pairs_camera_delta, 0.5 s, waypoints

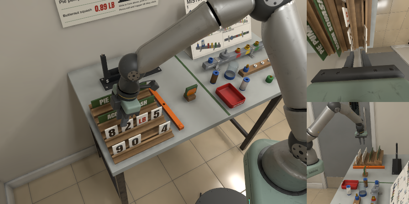R -107 60 787, -23 69 68, 47 69 -54, 24. Camera 807, 4 -63 -77

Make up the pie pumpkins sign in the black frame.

position x=-17 y=+60 z=-3 rotation rx=-1.2 ry=-1.7 rz=+1.4
